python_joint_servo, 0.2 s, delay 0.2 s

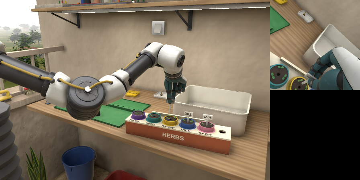R joints 33 56 73 63 -75 -18, 511 -585 167, 3 4 -100, 100 8 4, 0, tips 15 39 124, 23 54 126, 7 54 125, -10 42 56, -22 42 51. Torso joints 402. Base. Camera -286 -814 479, 85 42 -31, 44 -90 -1
arm.servo_j([0.569, 0.970, 1.276, 1.093, -1.306, -0.316])
arm.gripper.move(0.000)
arm.move_thumb(0.015, 0.039, 0.124)
arm.move_index(0.023, 0.054, 0.126)
arm.move_middle(0.007, 0.054, 0.125)
arm.move_ring(-0.010, 0.042, 0.056)
arm.move_little(-0.022, 0.042, 0.051)
torso.move(0.402)
base.move(0.000, 0.000, 0.000)

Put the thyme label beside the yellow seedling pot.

arm.servo_j([0.549, 0.969, 1.246, 1.109, -1.274, -0.353])
arm.move_thumb(0.016, 0.048, 0.121)
arm.move_index(0.022, 0.050, 0.123)
arm.move_middle(0.006, 0.049, 0.123)
base.move(0.000, 0.000, -0.001)
